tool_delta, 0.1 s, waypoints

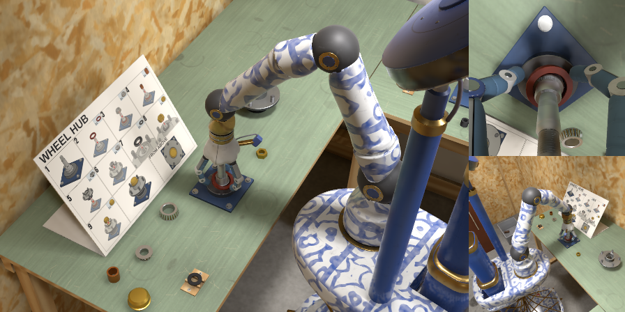R -31 1315 1166, 0 100 0, -29 0 -96, 61, tips 0 -38 146, 34 19 145, -33 19 147. Base. Camera 2203, 0 73 69, 100 0 0

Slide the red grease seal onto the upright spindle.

R501502498500499500501t500498500i499500501m500500500 B501500500
